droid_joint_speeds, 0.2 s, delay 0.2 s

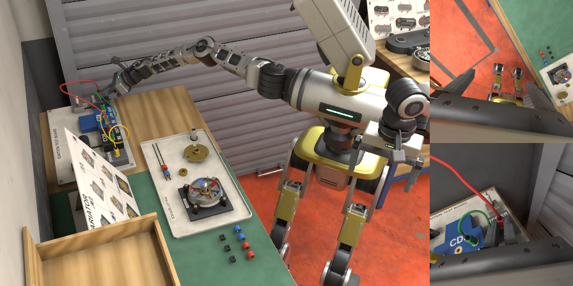R joints 96 113 -138 41 18 18 -86, 68 -911 69, 44 -73 -52, -86 -51 0, 12. L joints 147 34 -114 96 -45 98 -125, 373 152 388, 0 0 -100, 0 -100 0, 110. Torso joints 378. Base. Camera 1165 158 1096, -67 -35 -66, -46 89 0

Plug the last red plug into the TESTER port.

[-0.01, 0.00, 0.00, 0.00, 0.00, 0.00, 0.01, 0.73, 0.00, -0.02, 0.00, -0.01, 0.00, 0.00, 0.01, 0.00, 0.000, 0.000, 0.000, 0.00]
